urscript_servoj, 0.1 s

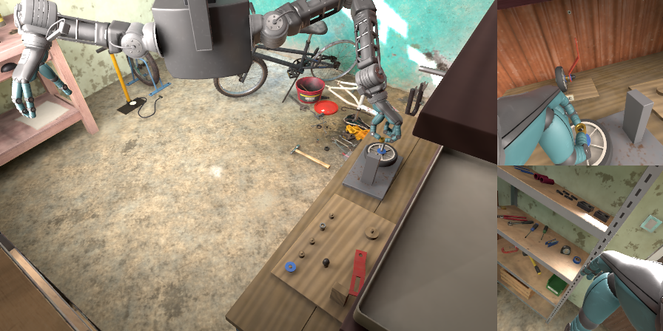R joints 2 105 29 120 87 -86 69, 454 -396 403, 9 12 -99, 85 -53 1, 96, tips 15 -12 123, 21 106 124, 4 106 125, -13 107 122. L joints 49 118 -79 122 43 -29 105, 390 583 110, 33 -22 -92, -59 -80 -2, 5, tips 18 -32 107, 18 -60 108, 6 -44 67, -10 -41 59. Torso joints 462. Base. Camera 1237 128 882, -71 -1 -70, 5 100 -6
servoj([0.0288, 1.8244, 0.5055, 2.0950, 1.5102, -1.5065, 1.2067]) # right
rq_move(0) # right
set_thumb([0.015, -0.012, 0.123]) # right
set_index([0.021, 0.106, 0.124]) # right
set_middle([0.004, 0.106, 0.125]) # right
set_ring([-0.013, 0.107, 0.122]) # right
servoj([0.8626, 2.0551, -1.3739, 2.1327, 0.7487, -0.5098, 1.8241]) # left
rq_move(242) # left
set_thumb([0.018, -0.032, 0.107]) # left
set_index([0.018, -0.060, 0.108]) # left
set_middle([0.006, -0.044, 0.067]) # left
set_ring([-0.010, -0.041, 0.059]) # left
set_torso([0.462])
set_base([0.000, 0.000, 0.0000])

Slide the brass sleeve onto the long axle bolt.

servoj([0.8652, 2.0540, -1.3755, 2.1307, 0.7467, -0.5104, 1.8299]) # left
rq_move(250) # left
set_thumb([0.018, -0.034, 0.105]) # left
set_index([0.019, -0.056, 0.106]) # left
set_middle([0.006, -0.044, 0.068]) # left
set_base([0.000, 0.000, -0.0004])
